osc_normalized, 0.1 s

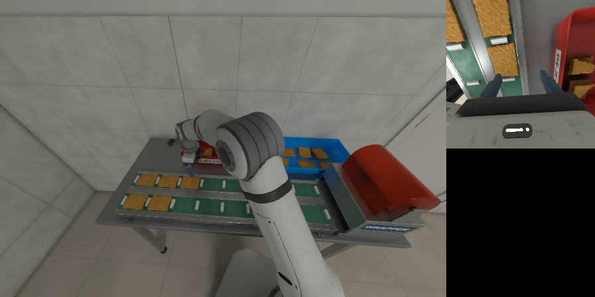R 331 543 116, 0 0 -100, 92 39 0, 82. Base. Head 29 44. Camera -5 191 686, 63 36 -69, 49 -87 0

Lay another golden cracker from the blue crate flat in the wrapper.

[0.126, -0.079, 0.002, 0.009, 0.004, -0.005, -0.50, 0.000, 0.000, 0.000, 0.000, 0.000]
